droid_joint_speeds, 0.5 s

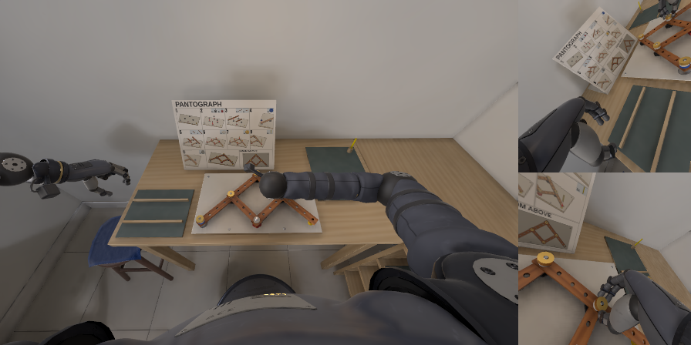R joints 53 33 -83 118 26 -114 122, 442 -150 69, 0 0 -100, 67 -74 0, 18, tips 9 31 123, 25 64 125, 5 64 125, -10 41 56, -22 42 51. L joints 100 80 -118 95 116 -41 -43, 502 413 151, 0 0 -100, -74 68 0, 41, tips 15 -19 124, 24 -75 125, 6 -75 125, -10 -40 65, -21 -39 59. Torso joints 737. Base. Head -9 53. Camera 124 -11 640, 60 -9 -80, -15 -99 0

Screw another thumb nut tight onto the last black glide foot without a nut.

[0.00, -0.01, 0.00, 0.00, 0.00, 0.00, 0.00, 0.72, 0.001, -0.013, 0.000, 0.000, 0.011, 0.000, 0.000, 0.006, -0.001, 0.000, 0.001, 0.004, -0.001, -0.002, 0.002, 0.00, 0.00, 0.00, 0.00, 0.00, 0.00, 0.00, 0.57, 0.000, 0.000, 0.000, 0.000, 0.000, 0.000, 0.000, 0.000, 0.000, 0.000, 0.000, 0.000, 0.000, 0.000, 0.000, 0.000, 0.000, 0.000, 0.000, 0.00, 0.00]
